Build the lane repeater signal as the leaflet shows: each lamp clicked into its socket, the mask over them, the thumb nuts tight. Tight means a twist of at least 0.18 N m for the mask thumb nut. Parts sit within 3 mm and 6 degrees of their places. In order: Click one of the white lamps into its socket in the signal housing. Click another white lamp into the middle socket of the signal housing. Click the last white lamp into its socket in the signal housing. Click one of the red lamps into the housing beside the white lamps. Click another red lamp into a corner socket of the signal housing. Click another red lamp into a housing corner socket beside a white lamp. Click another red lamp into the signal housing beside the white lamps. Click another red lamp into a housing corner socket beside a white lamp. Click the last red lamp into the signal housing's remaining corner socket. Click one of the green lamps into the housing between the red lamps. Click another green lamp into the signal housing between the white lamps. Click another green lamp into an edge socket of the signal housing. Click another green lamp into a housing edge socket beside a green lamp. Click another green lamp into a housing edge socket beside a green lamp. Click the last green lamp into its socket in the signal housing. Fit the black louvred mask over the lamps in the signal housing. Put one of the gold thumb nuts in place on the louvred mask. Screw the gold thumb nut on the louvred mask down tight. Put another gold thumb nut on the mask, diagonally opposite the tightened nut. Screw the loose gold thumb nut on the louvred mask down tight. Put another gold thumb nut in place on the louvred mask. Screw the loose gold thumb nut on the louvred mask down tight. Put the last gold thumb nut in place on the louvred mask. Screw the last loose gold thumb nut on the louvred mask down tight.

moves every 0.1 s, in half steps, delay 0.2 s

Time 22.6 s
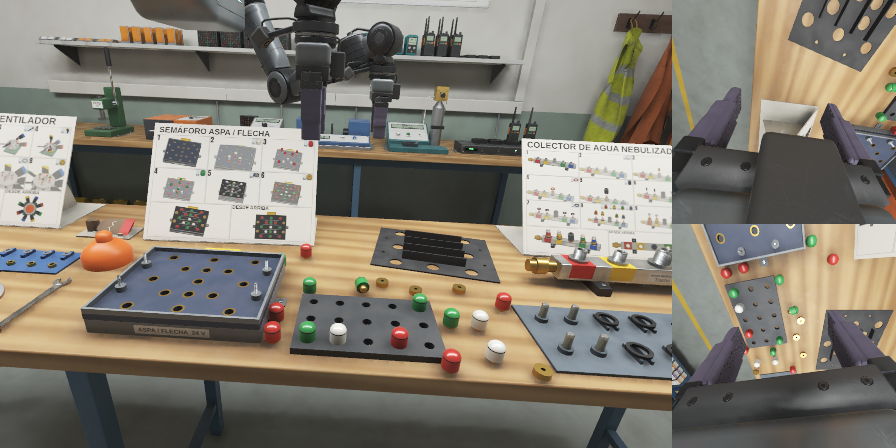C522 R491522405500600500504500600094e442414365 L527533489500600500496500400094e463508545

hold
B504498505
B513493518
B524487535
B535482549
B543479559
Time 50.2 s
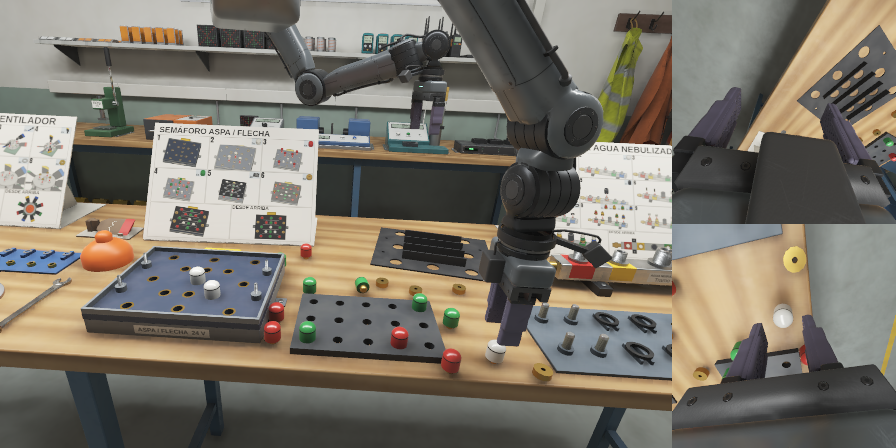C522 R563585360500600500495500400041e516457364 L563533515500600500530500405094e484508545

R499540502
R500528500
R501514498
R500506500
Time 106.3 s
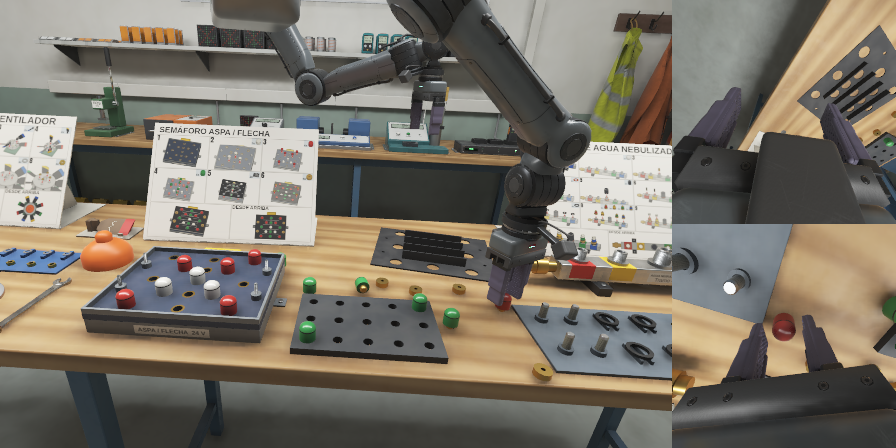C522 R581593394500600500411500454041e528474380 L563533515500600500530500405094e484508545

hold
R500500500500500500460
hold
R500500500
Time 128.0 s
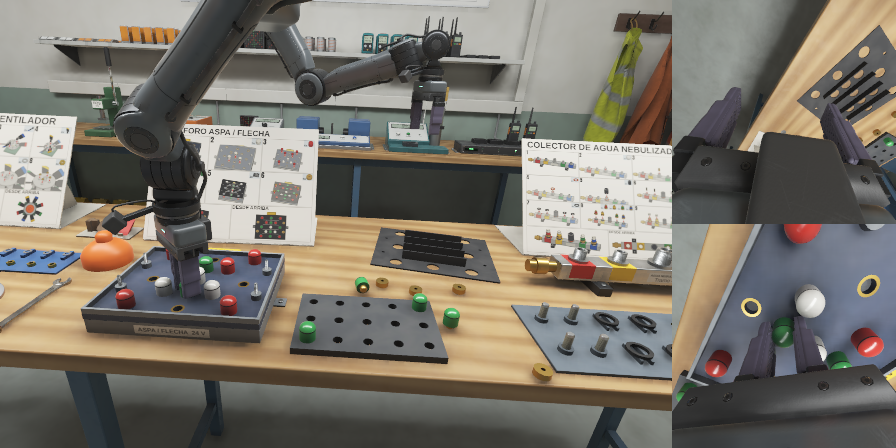C522 R439587385500600500433500574024e487466358 L563533515500600500530500405094e484508545

R503504500
R503498500
R500496500
hold
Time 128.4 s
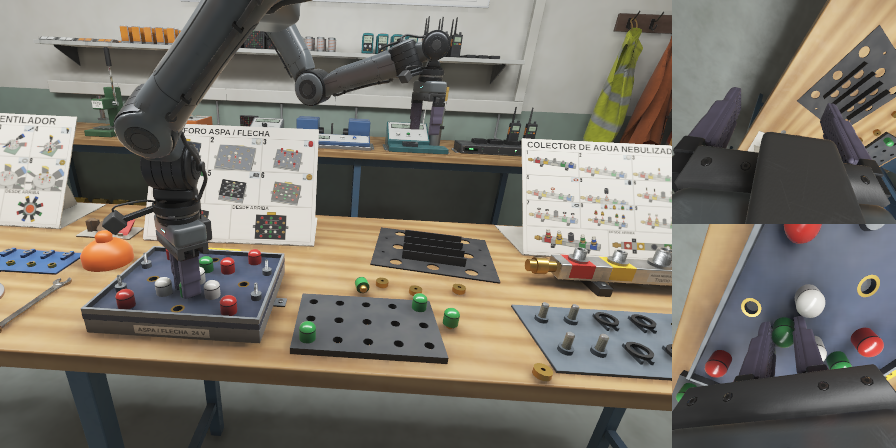C522 R439587385500600500433500574024e487466358 L563533515500600500530500405094e484508545

hold
hold
R500496500501500498514
R500496500501500498507
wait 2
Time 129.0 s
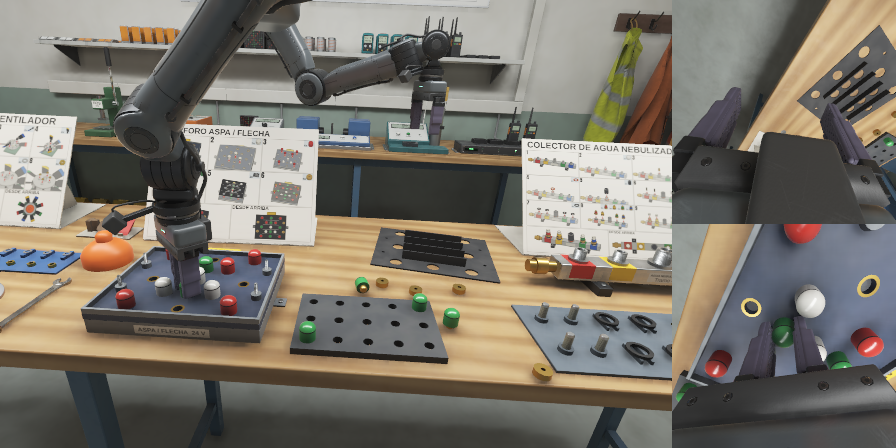C522 R439587385500600500433500574024e487466358 L563533515500600500530500405094e484508545

R500496500500500500500
R501500498
R503488500
R502462501
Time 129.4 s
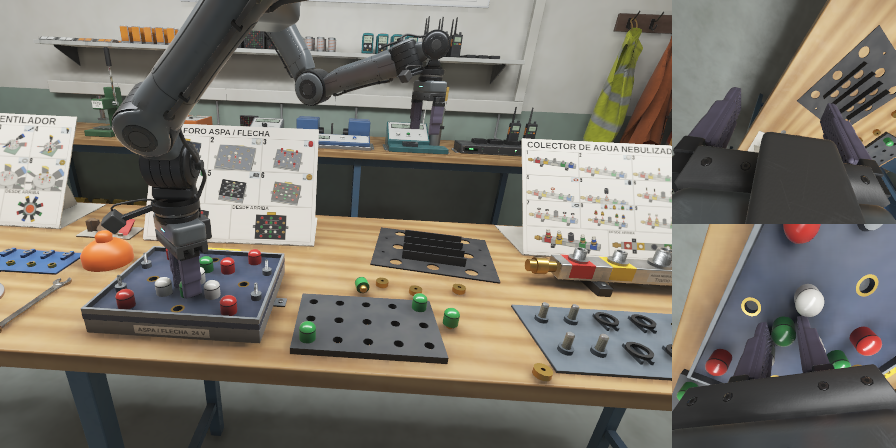C522 R439587385500600500433500574031e487466358 L563533515500600500530500405094e484508545

R509446495500502500500
R531448487500506500500
R553460481500516500510
R567478477500528500500
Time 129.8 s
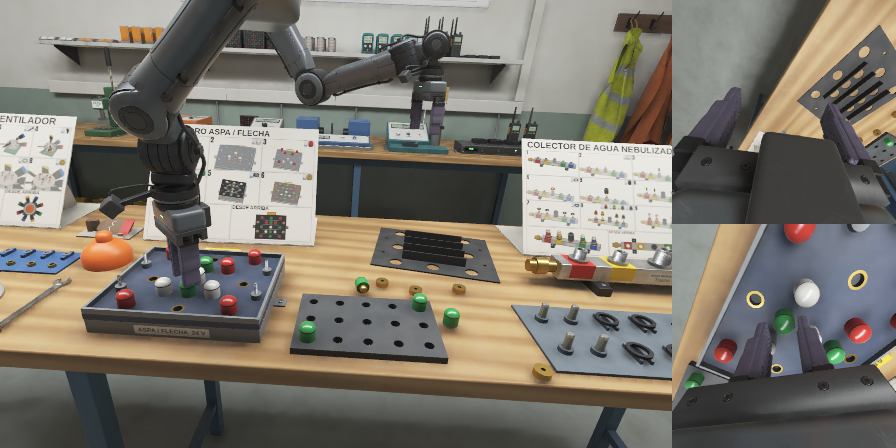C522 R440578385500600500434500575031e491457355 L563533515500600500530500405094e484508545

R577490475500534500500
R588496471501536498500
R593498467500536500500
R596500467500538500500
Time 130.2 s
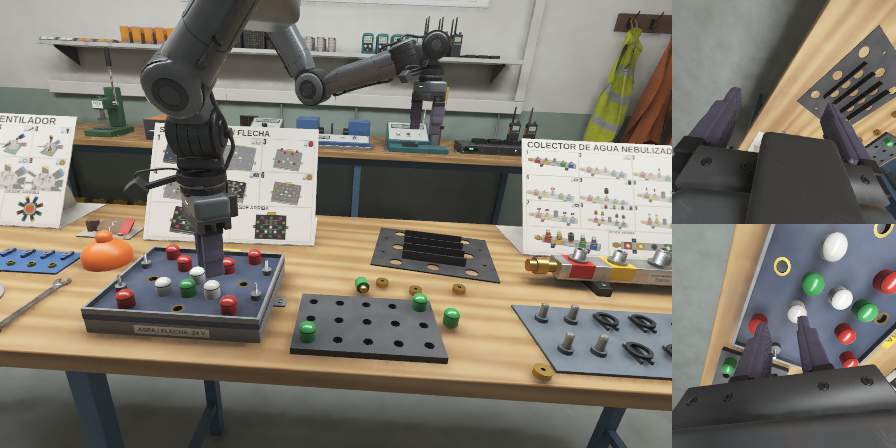C522 R456574379500600500451501587033e498444354 L563533515500600500530500405094e484508545

R595500469500538500500
R589502469500536500500
R579508472500534500500
R567516474502528501500
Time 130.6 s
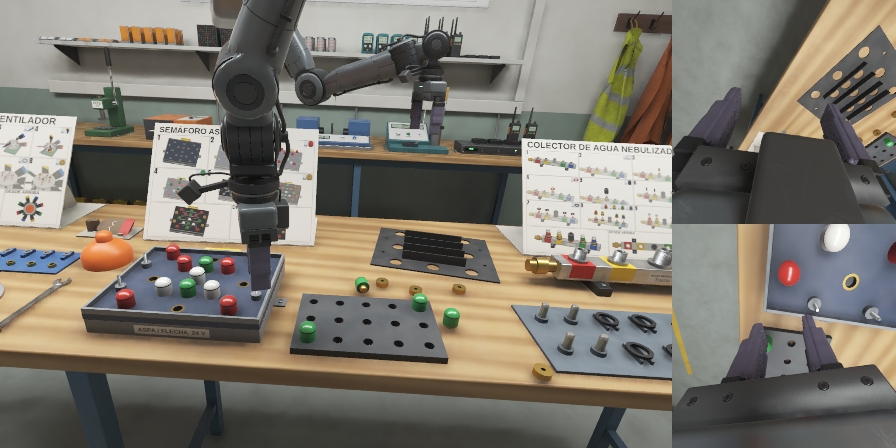C522 R477574372501600499478501598041e503434355 L563533515500600500530500405094e484508545

R549528483502518501500
R530540491500508500500
R515538497
R504518498
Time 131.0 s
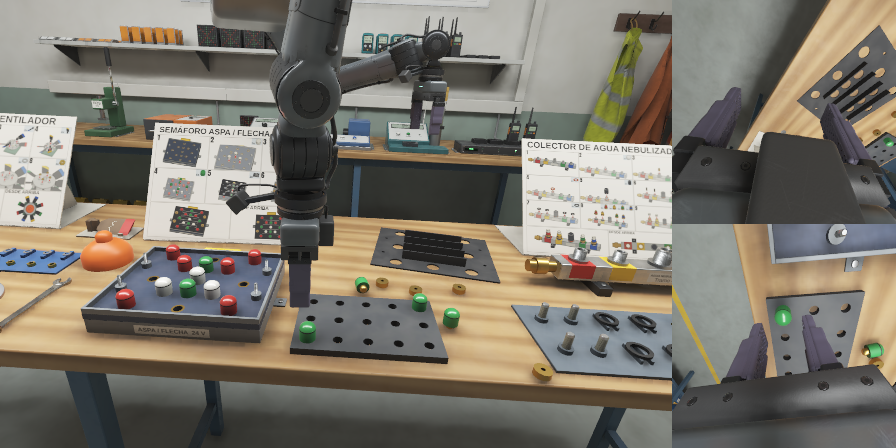C522 R490578367500600500496500600041e503436355 L563533515500600500530500405094e484508545

hold
hold
hold
R500500500
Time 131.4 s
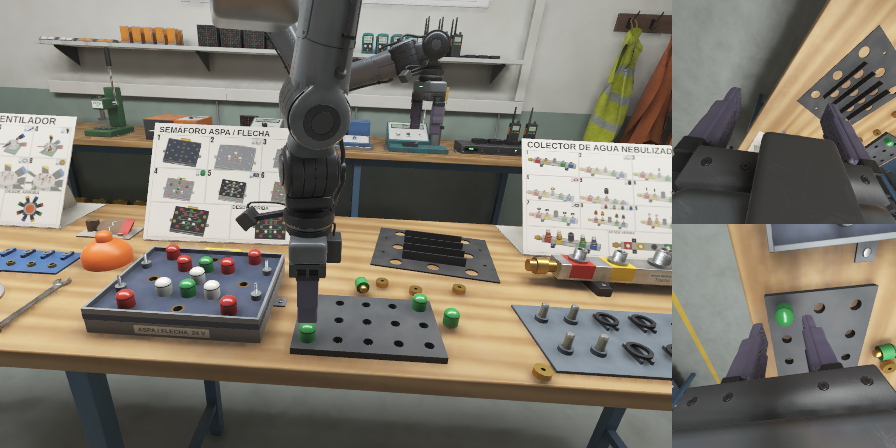C522 R492582367500600500496500600041e503438355 L563533515500600500530500405094e484508545

R500502500
R500510500
R502520501
R502536501
R500546500
R499540502
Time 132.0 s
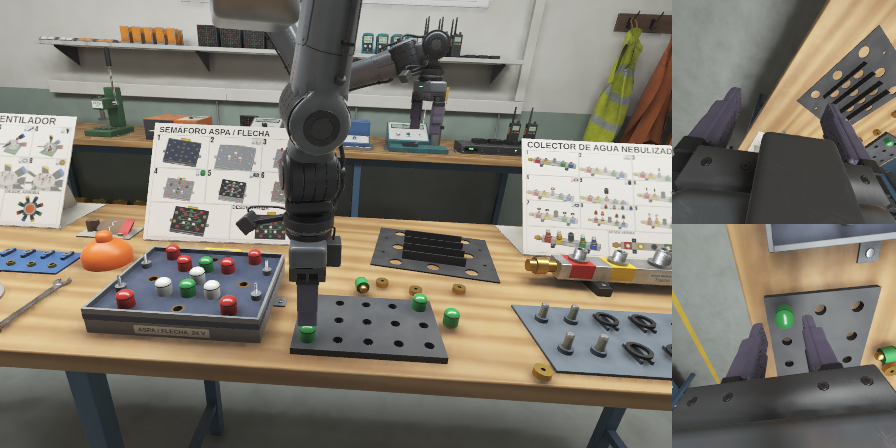C522 R492585367500600500496500600041e502443355 L563533515500600500530500405094e484508545

R500528500
R501514498
hold
R500500500
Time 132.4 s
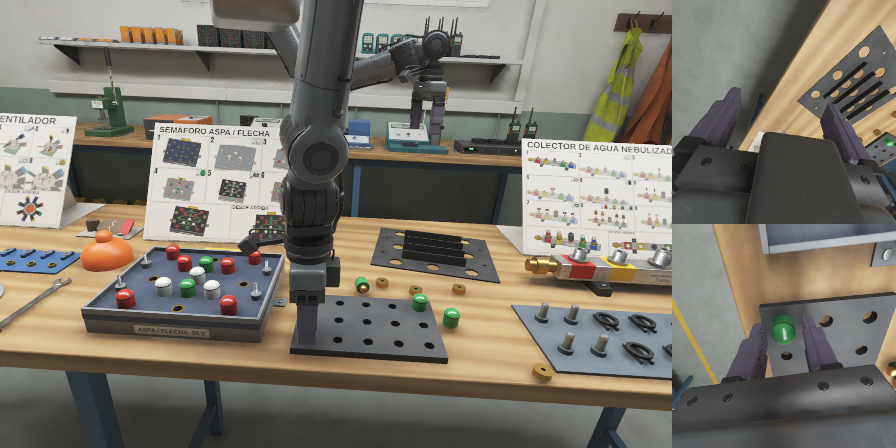C522 R492593367500600500496500600041e501449356 L563533515500600500530500405094e484508545

R500500500500500500460
hold
hold
hold
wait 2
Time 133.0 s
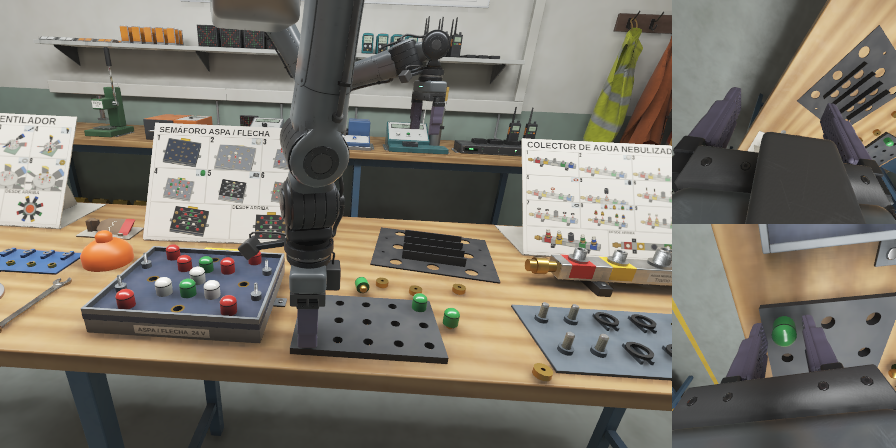C522 R492593367500600500496500600028e501449356 L563533515500600500530500405094e484508545

hold
hold
R500474500
R497446503
R488424508
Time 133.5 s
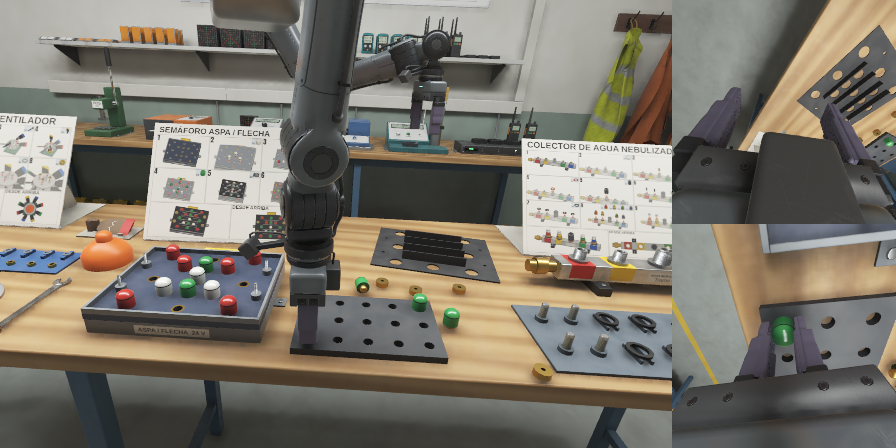C522 R492591367500600500496500600024e502447356 L563533515500600500530500405094e484508545

R472418521500502500500
R449438544500504500500
R430466564500506500500
R420488574500508500500
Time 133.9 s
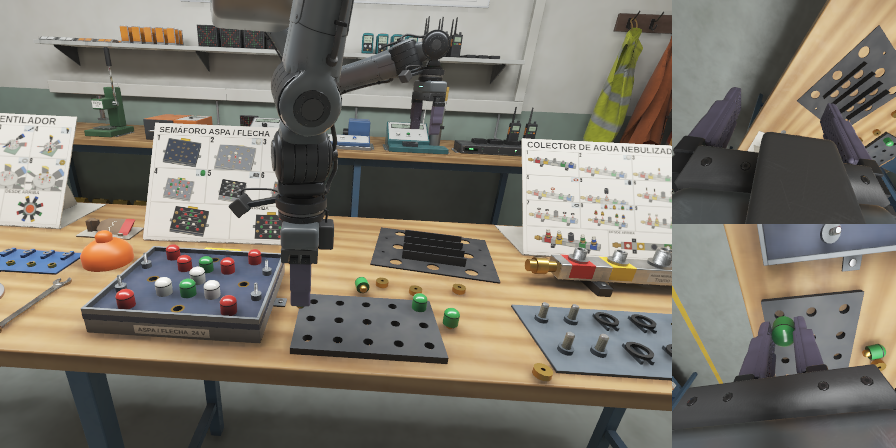C522 R486575372500600499498501600024e503434355 L563533515500600500530500405094e484508545

R418500573500508500500
R423508569500508500500
R433516561500506500500
R451526545
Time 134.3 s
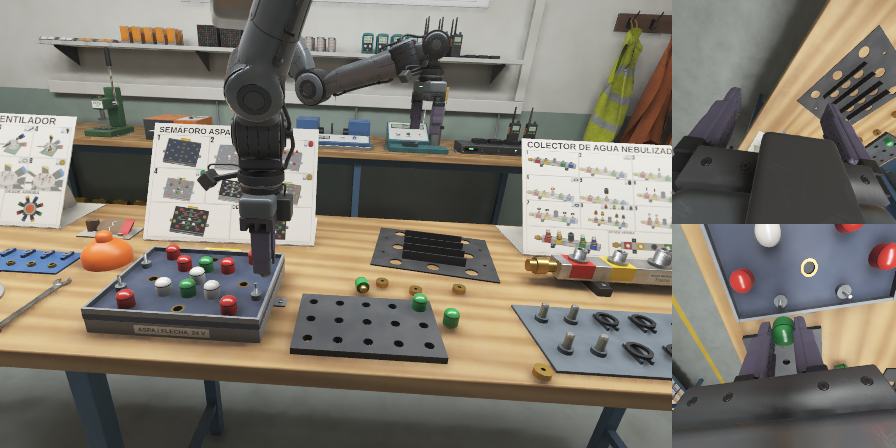C522 R468574388500600499504501600024e500443355 L563533515500600500530500405094e484508545

R470532527
R486522511
hold
hold
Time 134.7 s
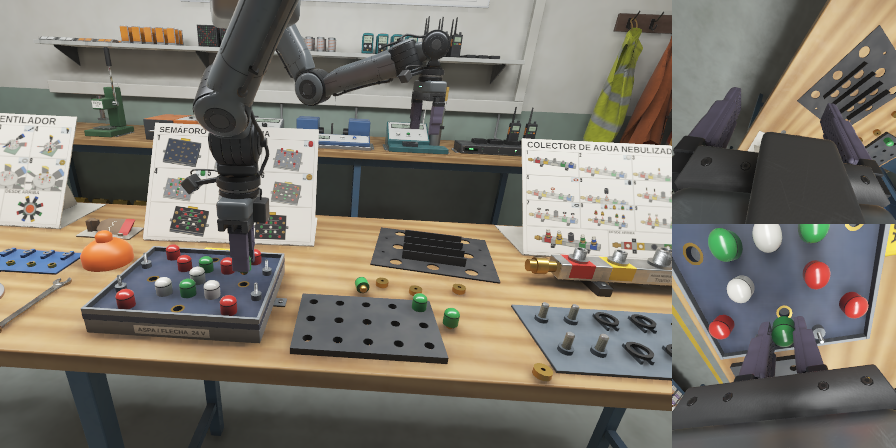C522 R461580395500600499505501600024e496454356 L563533515500600500530500405094e484508545

hold
R501510498503502500500
R501520498
R500522500
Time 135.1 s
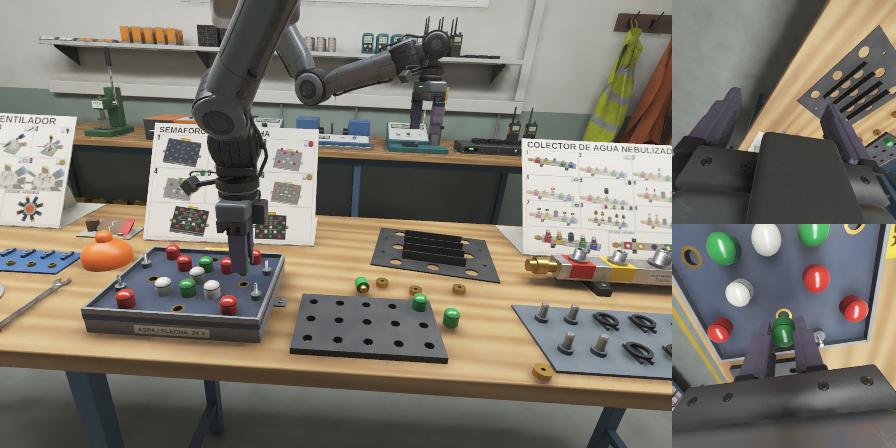C522 R461581395500600500505500600024e496455356 L563533515500600500530500405094e484508545

R499520502
R500518500
R501518498e503516505
R500518500
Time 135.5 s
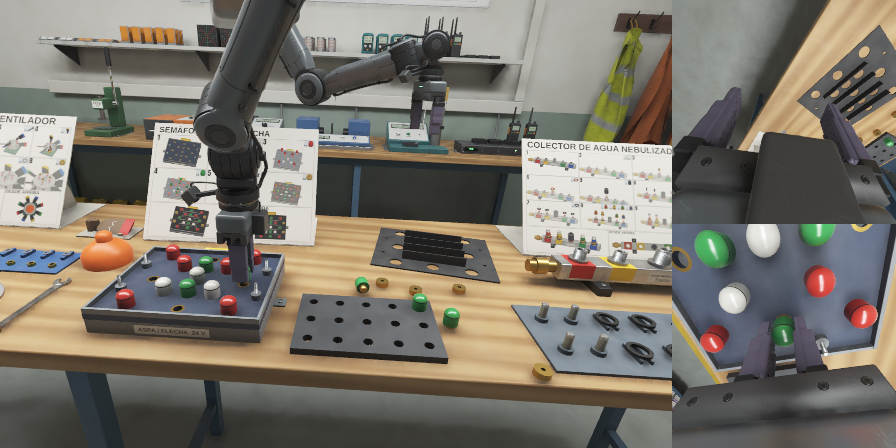C522 R461586395500600501506499600024e495458356 L563533515500600500530500405094e484508545

R502514501
R501512498
hold
R501504498
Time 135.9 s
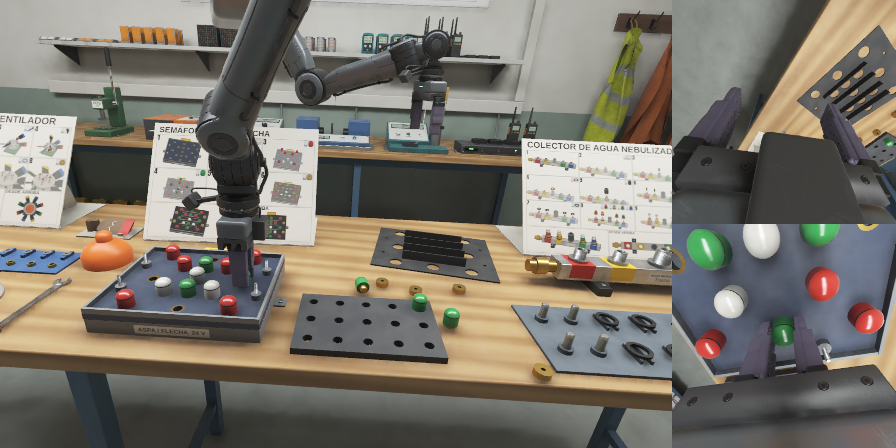C522 R460587395500600500505500600024e495460357 L563533515500600500530500405094e484508545

R501498498
R501496498
hold
hold
R501496498500500500514
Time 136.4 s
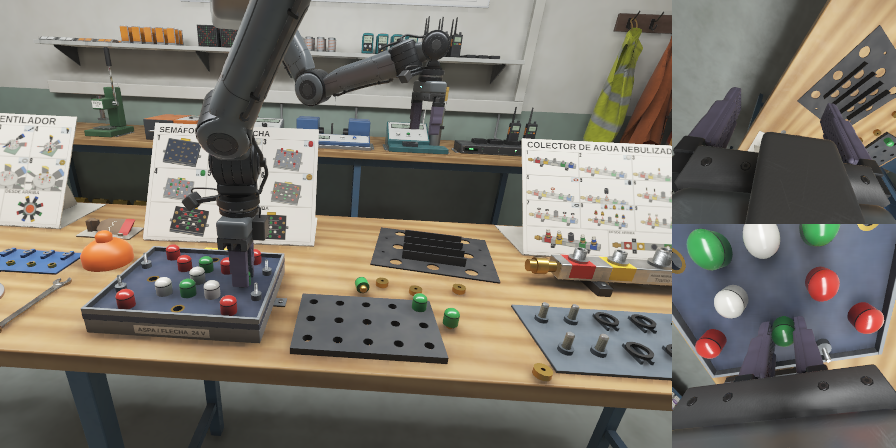C522 R460587395500600500505500600024e495460357 L563533515500600500530500405094e484508545

R501496498500500500507
hold
hold
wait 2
R499496502
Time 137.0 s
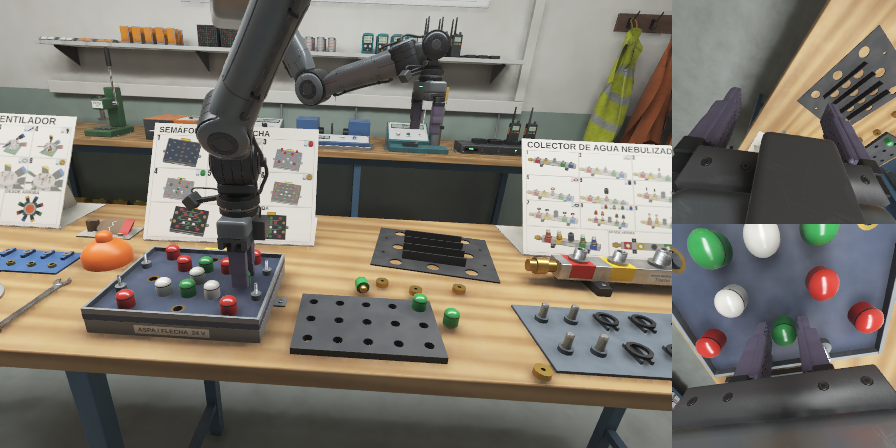C522 R461587395500600500505500600032e495459357 L563533515500600500530500405094e484508545

R499478502
R503458500
R523448498500496500500
R547450496500492500510
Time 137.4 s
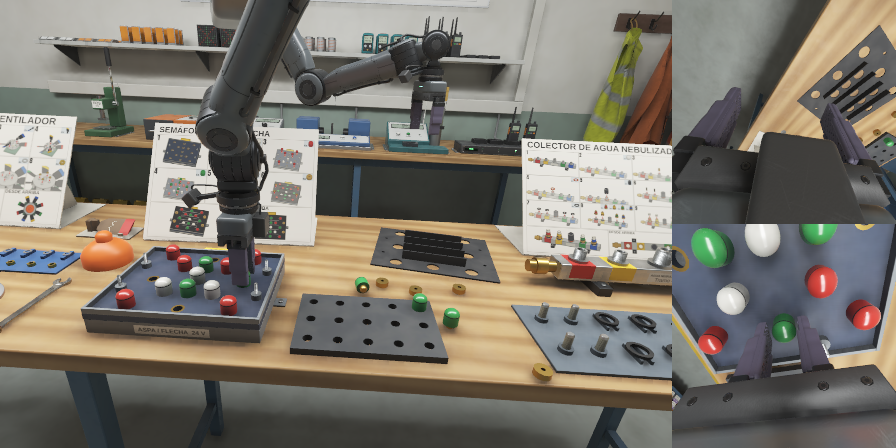C522 R461583395500600500505500600031e496455356 L563533515500600500530500405094e484508545

R572466497500482500500
R586482495500472500500
R595492494500470500500
R599498492500470500500
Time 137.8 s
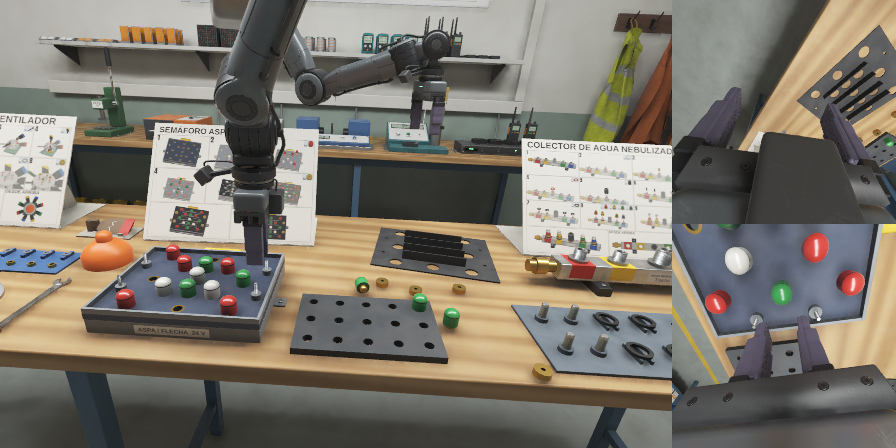C522 R473574394500600500495500600041e501442355 L563533515500600500530500405094e484508545

R600500494500472500500
R600500494500472500500
R600500494500472500500
R602500492500472500500
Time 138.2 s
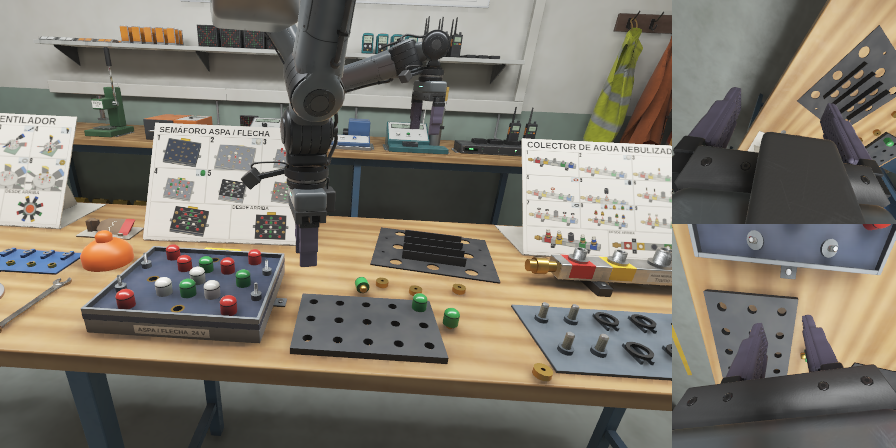C522 R497573392500600500470500595041e504436356 L563533515500600500530500405094e484508545

R603500493500472500500
R600502494500472500500
R599504495500470500500
R596506495500470500500
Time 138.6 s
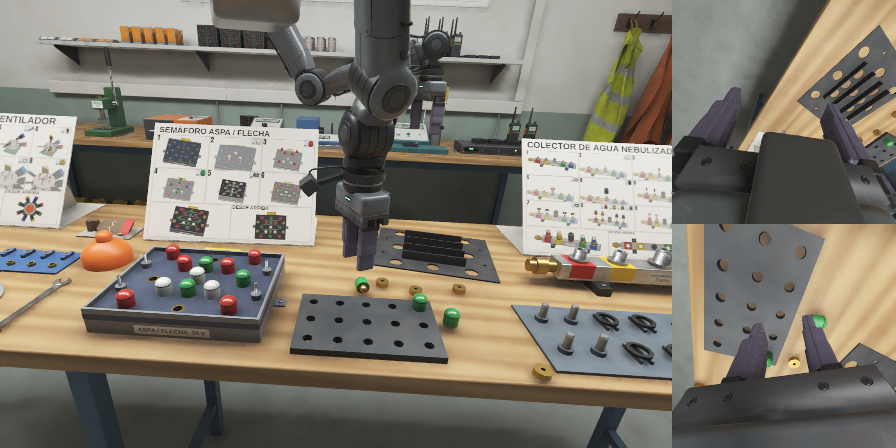C522 R517573391501600500452500588041e505437356 L563533515500600500530500405094e484508545

R583514495500476500500
R568524496500482500500
R542534498500488500500
R521538499
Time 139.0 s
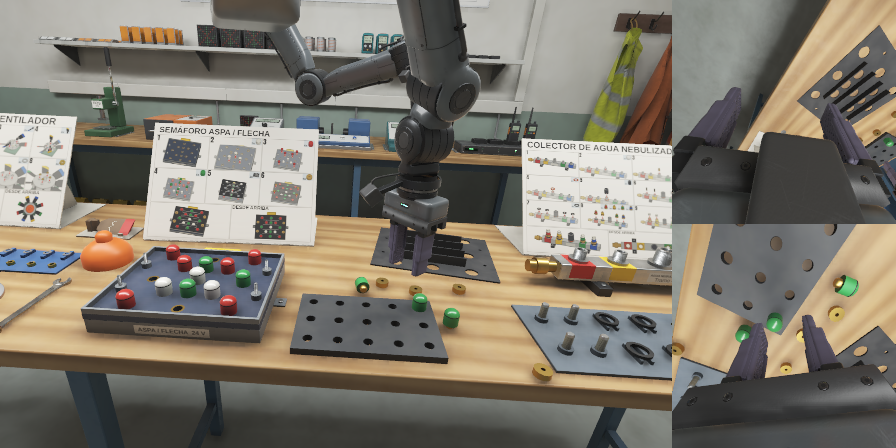C522 R537576389500600501436500577041e508446358 L563533515500600500530500405094e484508545

R506526499
hold
R501500498
hold
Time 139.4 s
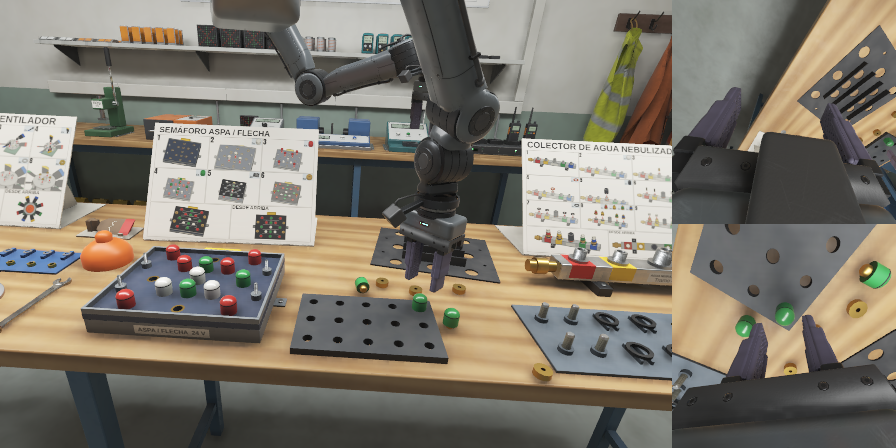C522 R541582389500600501433500574041e509451359 L563533515500600500530500405094e484508545

R500502500
R499510502
R497522503
R500536503499500502500
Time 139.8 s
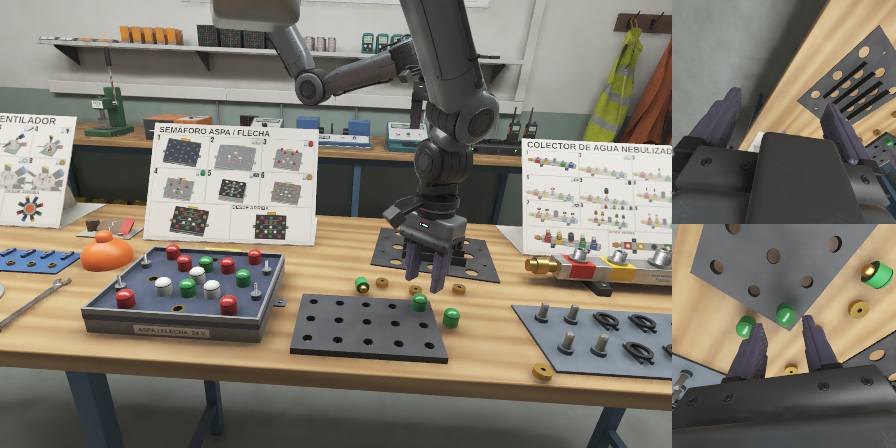C522 R541583389500600501433500574041e509452359 L563533515500600500530500405094e484508545

R500546500
R500540500
R498530499
hold
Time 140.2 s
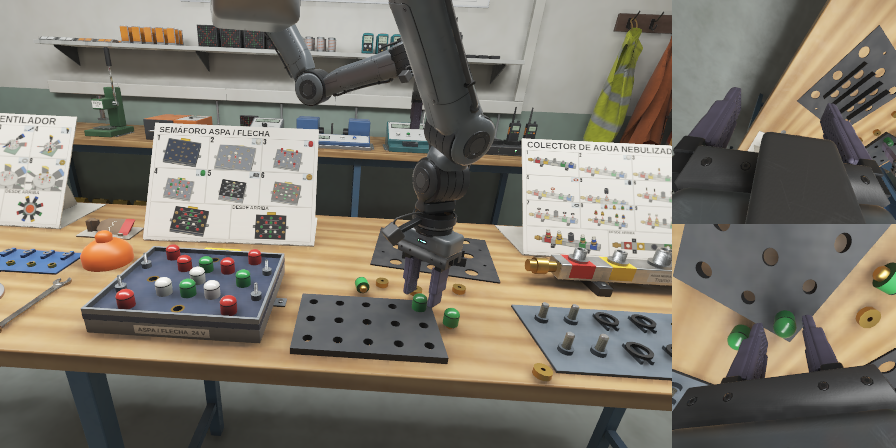C522 R541592390500600500433500574041e509460361 L563533515500600500530500405094e484508545

R499504502
hold
R500500500498500499460
hold
hold
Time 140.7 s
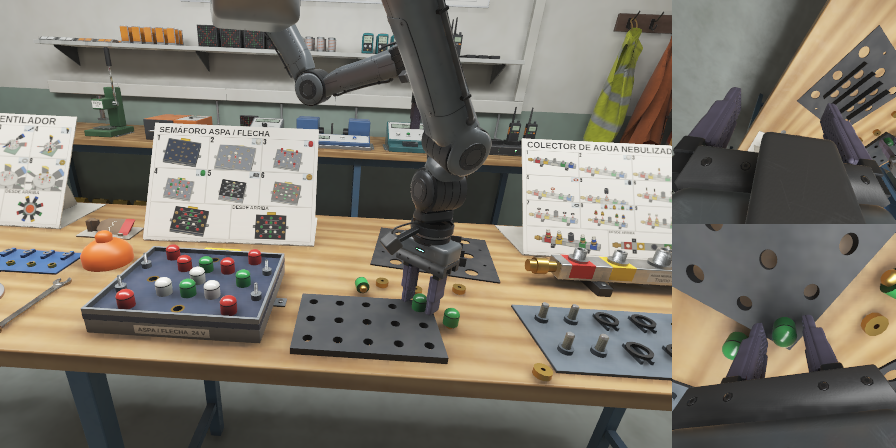C522 R541594390500600500433500574041e509461362 L563533515500600500530500405094e484508545

hold
hold
hold
hold
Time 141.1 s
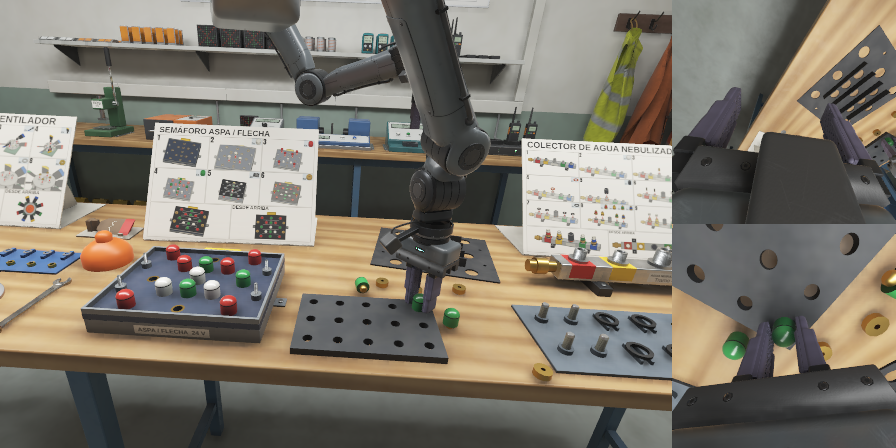C522 R541593390500600499433501574025e509461362 L563533515500600500530500405094e484508545

hold
R500476500
R500450500
R493430497
R475422496
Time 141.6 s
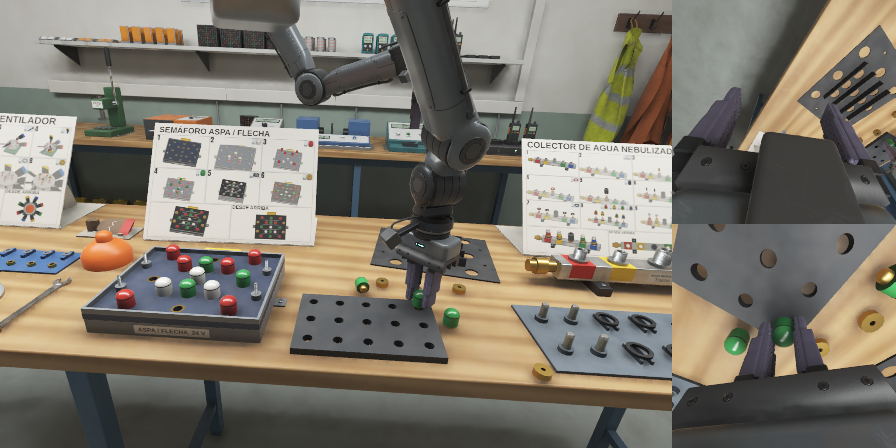C522 R541586390500600499433501574024e509457360 L563533515500600500530500405094e484508545

R447436493502490501500
R421460490502480501500
R405482487502478501500
R400494486500476500500
